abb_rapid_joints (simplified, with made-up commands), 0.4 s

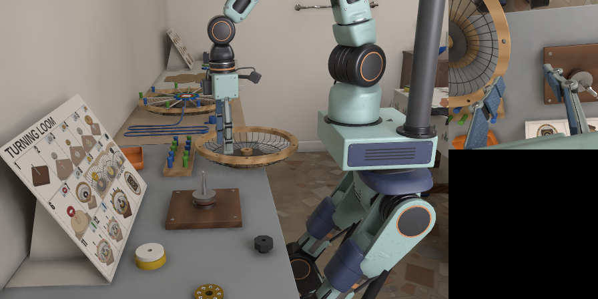R joints -25 11 -20 130 5 39 -8, 374 40 128, 0 -1 -100, -18 98 -1, 72. Torso joints 334. Base. Camera 384 1102 487, -1 -94 -34, -100 2 -3
MoveAbsJ [-25.4,10.7,-19.8,130.5,4.9,39.4,-8.1], v10, fine, tool0;
g_MoveTo 72.3;
Set_torso [333.7];
Set_base [0.0,0.0,0.0];

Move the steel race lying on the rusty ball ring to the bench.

MoveAbsJ [-32.2,15.8,-15.4,120.5,5.9,44.1,2.9], v300, fine, tool0;
Set_base [-0.1,0.0,0.0];
